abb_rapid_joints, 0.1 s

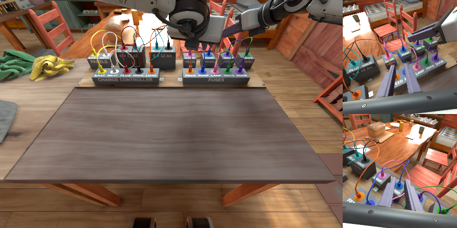R joints 112 39 -114 68 -65 32 -7, 758 -214 183, 74 39 -54, 47 -88 0, 25. L joints 124 4 -114 85 -110 49 80, 631 -97 191, 78 -27 -56, -33 -94 0, 25. Torso joints 212. Base. Head 0 49. Camera 148 0 378, 66 0 -75, 0 -100 0
T_ROB_R: MoveAbsJ [112.4,39.2,-113.6,67.5,-65.4,31.6,-6.5], vmax, fine, tool0;
T_ROB_R: g_MoveTo 24.6;
T_ROB_L: MoveAbsJ [124.0,3.6,-114.0,85.5,-110.3,48.8,79.9], vmax, fine, tool0;
T_ROB_L: g_MoveTo 24.6;
Set_torso [212.0];
Set_base [0.0,0.0,0.0];
Set_head [0.1,48.7];

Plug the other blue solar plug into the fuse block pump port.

T_ROB_R: MoveAbsJ [122.2,42.4,-121.4,77.8,-68.9,31.5,4.0], vmax, fine, tool0;
T_ROB_L: MoveAbsJ [128.1,11.3,-113.0,94.0,-107.2,51.0,78.0], vmax, fine, tool0;
Set_base [-0.1,0.0,0.0];
